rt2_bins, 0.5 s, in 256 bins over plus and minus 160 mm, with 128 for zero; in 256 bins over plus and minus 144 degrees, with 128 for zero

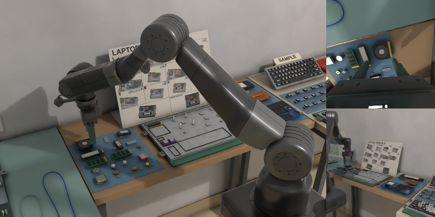R 591 383 53, -1 -1 -100, 99 -14 -1, 69. Base. Camera -507 653 835, 76 -38 -52, -45 -89 -1

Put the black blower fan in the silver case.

0 134 142 122 128 128 133 96 128 128 128
